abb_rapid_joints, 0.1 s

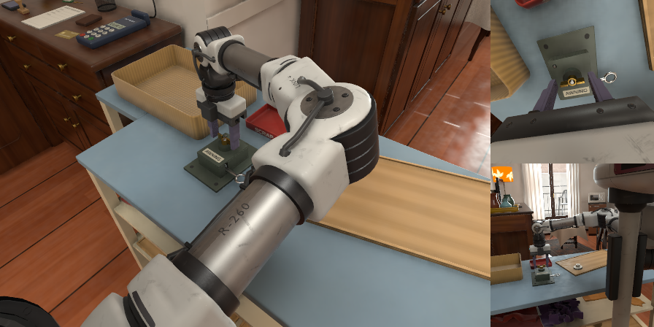R joints 4 102 -100 82 -77 81 74, 709 355 75, 0 1 -100, 4 -100 -1, 58. Torso joints 576. Base. Camera 340 -130 576, 48 54 -70, 72 -70 -5
MoveAbsJ [3.6,101.6,-100.2,82.4,-76.6,81.1,74.2], vmax, fine, tool0;
g_MoveTo 58.1;
Set_torso [575.9];
Set_base [0.0,0.0,0.0];

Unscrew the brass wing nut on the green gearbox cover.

g_MoveTo 18.1;
Set_base [-0.1,-0.1,0.0];
